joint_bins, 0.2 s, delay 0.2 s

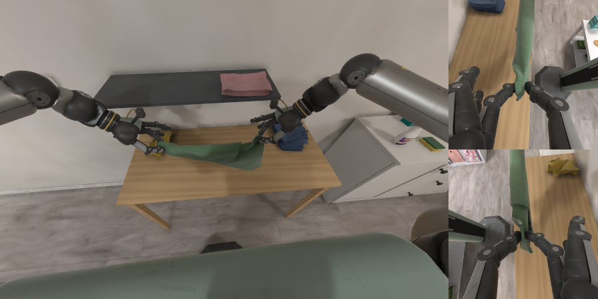R joints 84 66 -75 113 -68 27 145, 489 -186 352, 1 64 -77, 100 -2 0, 0, tips 0 -10 146, 23 84 143, 0 8 148, -23 78 145. L joints 111 65 -110 113 -52 33 148, 488 182 351, -2 -64 -77, -100 1 1, 0, tips 0 10 146, 23 -78 145, 0 -8 148, -23 -78 145. Torso joints 826. Base. Head -6 52. Camera 130 -8 765, 61 -6 -79, -10 -99 0

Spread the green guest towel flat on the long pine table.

128 128 128 128 128 128 128 0 128 128 128 128 128 128 128 128 128 128 128 128 128 128 128 128 128 128 128 1 128 128 128 128 128 128 128 128 128 128 128 128 128 128 128 128 128 128
